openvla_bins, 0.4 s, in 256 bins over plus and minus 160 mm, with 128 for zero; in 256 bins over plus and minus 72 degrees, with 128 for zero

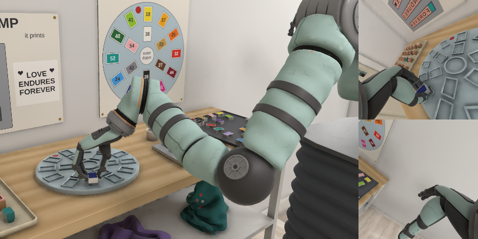R 430 -298 1270, -5 95 31, -55 -29 79, 81, tips 13 -10 103, 18 89 104, 3 90 105. L -187 117 777, -10 95 29, 94 -1 34, 14, tips 13 -26 104, 17 -52 105, 3 -53 105. Base. Camera 1199, 5 -95 -31

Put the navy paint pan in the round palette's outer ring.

128 128 128 128 128 128 255 128 128 128 128 128 128 128 128 128 129 128 129 128 128 128 1 128 128 128 128 128 128 128 128 128 128 128 128
